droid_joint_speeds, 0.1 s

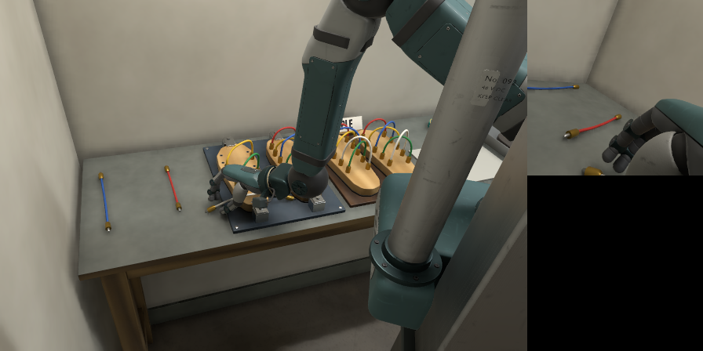R joints -74 53 125 -58 24, 180 518 19, -12 46 -88, 56 76 33, 23, tips 15 28 125, 21 65 125, 4 66 125. Torso joints 683. Base. Camera -437 279 612, 77 18 -61, 27 -96 6

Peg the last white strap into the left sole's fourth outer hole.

[0.01, 0.03, -0.03, -0.01, 0.00, 0.76, 0.000, 0.000, 0.000, 0.000, 0.000, 0.000, 0.000, 0.000, 0.000, 0.000, 0.000, 0.000, 0.00]
